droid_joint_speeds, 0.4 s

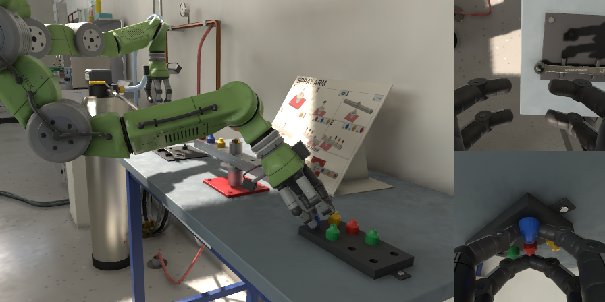R joints 14 -2 22 83 136 81 100, 573 -407 45, 45 -45 -77, 71 71 0, 15, tips 19 -15 145, 18 16 146, -18 4 141, -18 -5 141. L joints 27 22 58 25 131 133 -165, 561 440 159, -1 -1 -100, 2 -100 1, 35, tips 19 25 130, 18 -25 131, -18 -25 130, -18 25 130. Torso joints 755. Base. Camera 86 -923 328, 47 85 -23, 88 -48 1

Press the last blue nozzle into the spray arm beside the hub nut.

[-0.07, -0.06, 0.21, 0.17, -0.16, 0.40, -0.21, 1.00, 0.000, 0.000, 0.000, 0.000, 0.000, 0.000, 0.000, 0.000, 0.000, 0.000, 0.000, 0.000, 0.00, 0.00, 0.00, 0.00, 0.00, 0.00, 0.00, 0.73, 0.000, 0.000, 0.000, 0.000, 0.000, 0.000, 0.000, 0.000, 0.000, 0.000, 0.000, 0.000, 0.000, 0.000, 0.000, 0.000]
